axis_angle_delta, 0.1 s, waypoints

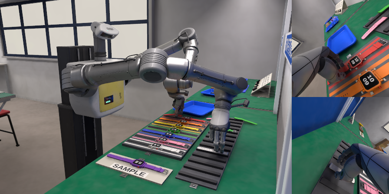R 711 -89 31, 0 0 -100, -1 -100 0, 29, tips 15 28 134, 26 73 135, 7 73 136, -11 44 71. L 411 229 27, -10 1 -100, -1 -100 -1, 15, tips 16 -35 134, 26 -66 135, 6 -67 135, -12 -46 60. Base. Camera 851 -956 444, -47 85 -24, 88 48 -1

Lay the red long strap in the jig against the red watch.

right position: 0.0 0.0 0.0; rotation: 0.17 -0.11 -0.98 0.6; gripper: 2.9; thumb: 0.0 0.0 0.1; ring: 0.0 0.0 0.0
left position: 0.7 0.6 -0.1; rotation: 0.75 0.22 0.62 2.3; gripper: 0.1; thumb: -0.1 -1.1 -0.3; index: -0.1 0.5 -0.2; middle: 0.1 0.5 -0.2; ring: 0.0 0.0 0.1
base: 0.0 0.0 0.0
